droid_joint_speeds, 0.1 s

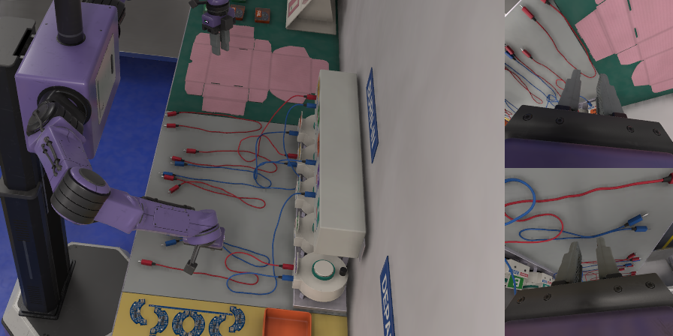R joints 131 63 17 113 -36 -43 -66, 428 -262 898, 3 49 -87, -100 6 0, 26. L joints 150 108 42 126 -53 -120 26, 387 400 1032, 13 -11 -98, 64 77 0, 27. Torso joints 800. Base. Camera 500 -1442 2329, 1 72 -70, 99 7 9

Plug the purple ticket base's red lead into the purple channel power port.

[-0.03, -0.08, 0.03, 0.22, -0.14, -0.74, -0.84, 0.73, 0.00, 0.00, 0.00, -0.01, 0.00, 0.00, -0.01, 0.71, 0.000, 0.000, 0.000, 0.00]
